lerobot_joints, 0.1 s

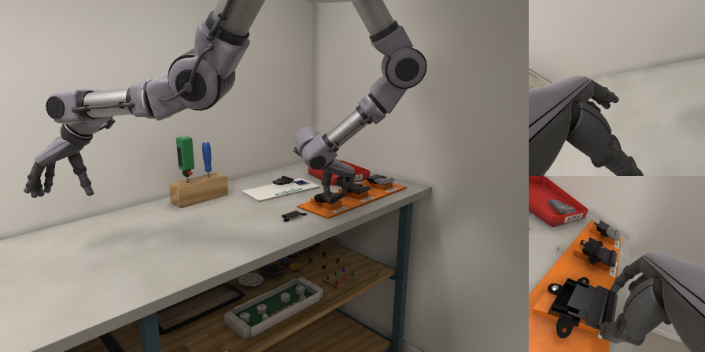R joints -38 6 87 -21 -84 154, 3 -418 857, -5 -11 -99, -78 -62 10, 30, tips 15 14 124, 23 73 126, 5 45 63, -12 43 55, -28 40 51. L joints 29 -15 55 160 49 -169, 623 5 996, 0 0 -100, -100 0 0, 96, tips 15 12 123, 26 -105 124, 5 -106 125, -16 -106 122, -40 -102 103. Torso joints 788. Base. Camera -12 842 1298, 18 -94 -29, -98 -18 -3
{"right_j1.pos": -38.3, "right_j2.pos": 6.1, "right_j3.pos": 87.2, "right_j4.pos": -21.4, "right_j5.pos": -84.2, "right_j6.pos": 153.6, "right_grip.pos": 31, "right_thumb_x.pos": 14.7, "right_thumb_y.pos": 13.9, "right_thumb_z.pos": 124.2, "right_index_x.pos": 22.8, "right_index_y.pos": 73.1, "right_index_z.pos": 125.5, "right_middle_x.pos": 5.0, "right_middle_y.pos": 44.8, "right_middle_z.pos": 62.9, "right_ring_x.pos": -11.8, "right_ring_y.pos": 43.5, "right_ring_z.pos": 55.3, "right_little_x.pos": -27.6, "right_little_y.pos": 39.6, "right_little_z.pos": 50.9, "left_j1.pos": 29.0, "left_j2.pos": -15.0, "left_j3.pos": 55.1, "left_j4.pos": 160.0, "left_j5.pos": 48.6, "left_j6.pos": -168.6, "left_grip.pos": 100, "left_thumb_x.pos": 15.0, "left_thumb_y.pos": 12.0, "left_thumb_z.pos": 123.1, "left_index_x.pos": 25.9, "left_index_y.pos": -105.4, "left_index_z.pos": 124.4, "left_middle_x.pos": 5.0, "left_middle_y.pos": -106.2, "left_middle_z.pos": 125.3, "left_ring_x.pos": -16.1, "left_ring_y.pos": -106.3, "left_ring_z.pos": 121.7, "left_little_x.pos": -39.7, "left_little_y.pos": -102.0, "left_little_z.pos": 103.2, "t1.pos": 787.8, "forward.pos": 0.0, "left.pos": 0.0, "turn_left.pos": 0.0}

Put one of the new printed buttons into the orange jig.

{"right_j1.pos": -38.3, "right_j2.pos": 6.1, "right_j3.pos": 87.3, "right_j4.pos": -21.2, "right_j5.pos": -83.8, "right_j6.pos": 153.6, "right_grip.pos": 15, "right_thumb_x.pos": 16.3, "right_thumb_y.pos": 29.3, "right_thumb_z.pos": 122.3, "right_index_x.pos": 21.9, "right_index_y.pos": 58.4, "right_index_z.pos": 122.3, "right_middle_x.pos": 5.0, "right_middle_y.pos": 44.8, "right_middle_z.pos": 62.9, "right_ring_x.pos": -11.6, "right_ring_y.pos": 43.6, "right_ring_z.pos": 55.3, "right_little_x.pos": -27.4, "right_little_y.pos": 39.6, "right_little_z.pos": 50.8, "left_j1.pos": 29.0, "left_j2.pos": -15.0, "left_j3.pos": 55.1, "left_j4.pos": 160.0, "left_j5.pos": 48.6, "left_j6.pos": -168.6, "left_grip.pos": 100, "left_thumb_x.pos": 15.0, "left_thumb_y.pos": 12.0, "left_thumb_z.pos": 123.1, "left_index_x.pos": 25.9, "left_index_y.pos": -105.4, "left_index_z.pos": 124.4, "left_middle_x.pos": 5.0, "left_middle_y.pos": -106.2, "left_middle_z.pos": 125.3, "left_ring_x.pos": -16.1, "left_ring_y.pos": -106.3, "left_ring_z.pos": 121.7, "left_little_x.pos": -39.7, "left_little_y.pos": -102.0, "left_little_z.pos": 103.2, "t1.pos": 787.8, "forward.pos": -0.2, "left.pos": 0.0, "turn_left.pos": 0.0}
